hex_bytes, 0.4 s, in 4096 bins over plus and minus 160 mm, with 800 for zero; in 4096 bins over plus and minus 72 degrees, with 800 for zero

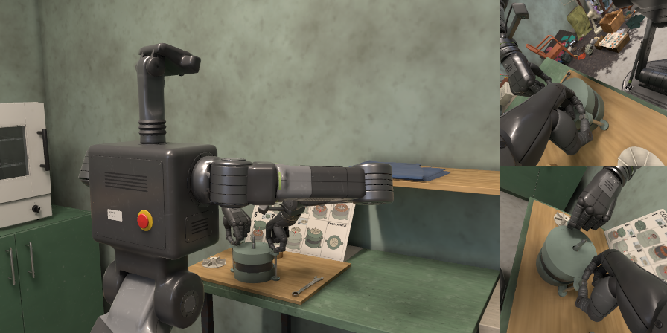R 69 489 1458, 0 100 1, -44 -1 90, 2, tips 16 34 106, 19 58 109, 7 44 66, -9 40 59, -21 40 53. L -65 490 1538, 0 100 0, -50 0 86, 3, tips 17 -33 107, 18 -57 109, 6 -44 68, -10 -40 61, -21 -40 55. Base. Camera 595, 0 15 99, 100 2 0

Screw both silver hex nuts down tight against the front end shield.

7FA8027FF8077FD83FFFF80080080080080080080080E7D57F58157E77FC80A7F18017FC8008017FF834FFF8008008008008008008017F37CE8017F57EE7FA7F27E0800800800
